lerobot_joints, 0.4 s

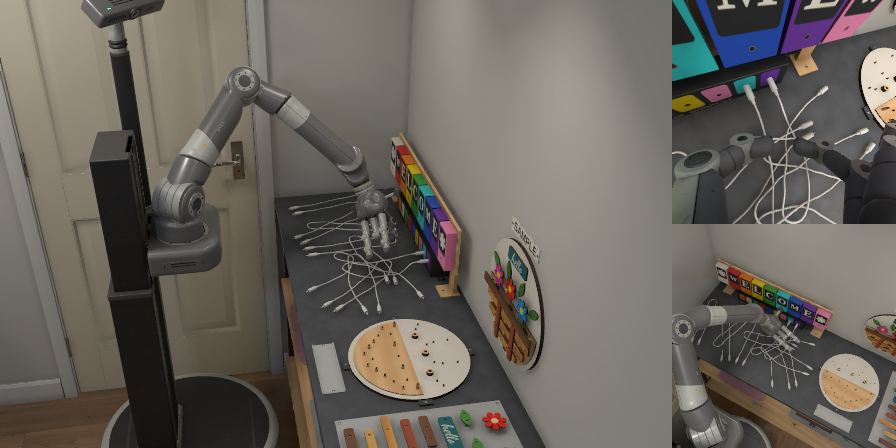R joints -53 48 -54 107 9 28 110, 679 -1 942, 38 -41 -83, -47 -86 21, 21, tips 0 -23 158, 30 125 157, 0 21 160, -30 123 159. Torso joints 764. Base. Camera 215 -1890 2144, 13 85 -50, 99 -16 -1
{"j1.pos": -53.2, "j2.pos": 47.6, "j3.pos": -53.8, "j4.pos": 107.0, "j5.pos": 9.4, "j6.pos": 27.5, "j7.pos": 110.3, "grip.pos": 14, "thumb_x.pos": 0.0, "thumb_y.pos": -23.5, "thumb_z.pos": 157.8, "index_x.pos": 30.3, "index_y.pos": 125.0, "index_z.pos": 156.7, "middle_x.pos": 0.0, "middle_y.pos": 21.1, "middle_z.pos": 159.6, "ring_x.pos": -30.3, "ring_y.pos": 122.6, "ring_z.pos": 158.9, "t1.pos": 763.8, "forward.pos": 0.0, "left.pos": 0.0, "turn_left.pos": 0.0}

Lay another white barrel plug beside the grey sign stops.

{"j1.pos": -57.7, "j2.pos": 59.1, "j3.pos": -63.6, "j4.pos": 98.0, "j5.pos": 9.3, "j6.pos": 49.5, "j7.pos": 127.8, "grip.pos": 14, "thumb_x.pos": 0.0, "thumb_y.pos": -23.3, "thumb_z.pos": 157.9, "index_x.pos": 30.3, "index_y.pos": 124.9, "index_z.pos": 156.8, "middle_x.pos": 0.0, "middle_y.pos": 20.6, "middle_z.pos": 159.8, "ring_x.pos": -30.3, "ring_y.pos": 125.0, "ring_z.pos": 156.6, "t1.pos": 763.8, "forward.pos": 0.0, "left.pos": 0.0, "turn_left.pos": 0.0}
